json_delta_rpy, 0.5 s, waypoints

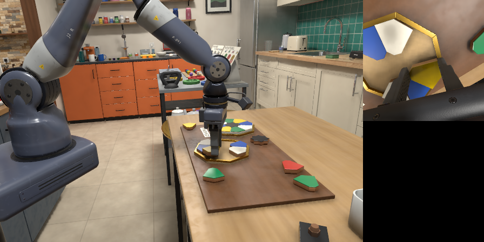R 308 -412 47, 0 0 -100, -98 -22 0, 48. Base. Camera -330 -664 348, 83 47 -30, 48 -88 -5

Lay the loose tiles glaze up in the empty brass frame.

{"arm": {"position": {"x": -0.3, "y": 0.5, "z": -10.9}, "rotation": {"roll": 0.0, "pitch": -0.2, "yaw": 0.0}, "grip": 0.34}}
